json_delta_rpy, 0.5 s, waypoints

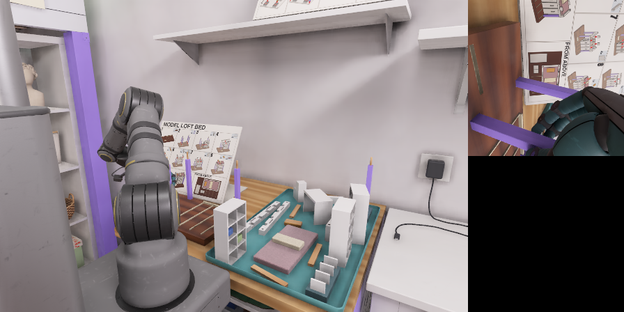R 373 281 101, -3 -76 -65, 100 -5 2, 12, tips 12 27 104, 20 51 105, 6 51 105. Base. Camera -252 -389 438, 81 53 -26, 54 -84 -2

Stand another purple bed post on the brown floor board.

{"arm": {"position": {"x": -0.2, "y": 0.7, "z": -5.7}, "grip": 0.21, "thumb": {"thumb_x": 0.3, "thumb_y": -2.6, "thumb_z": 0.2}, "index": {"index_x": 0.0, "index_y": 3.1, "index_z": 0.0}, "middle": {"middle_x": 0.0, "middle_y": 3.1, "middle_z": 0.0}}}
